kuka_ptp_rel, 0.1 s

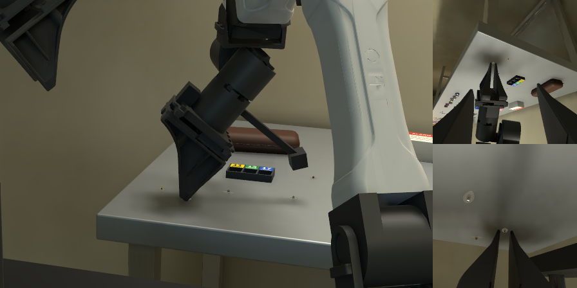R joints 26 35 87 50 53 -77, 417 -46 13, -17 59 -79, -96 -27 0, 12. L joints 24 -8 108 47 71 -23, 346 129 165, 34 -51 -79, 80 59 -4, 75. Camera -463 -260 332, 94 19 -27, 21 -98 5

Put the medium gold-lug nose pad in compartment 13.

R: PTP_REL {A1 -0.20, A2 0.00, A3 0.16, A4 -0.18, A5 -0.50, A6 -0.03}
R: GRIP(7.8)
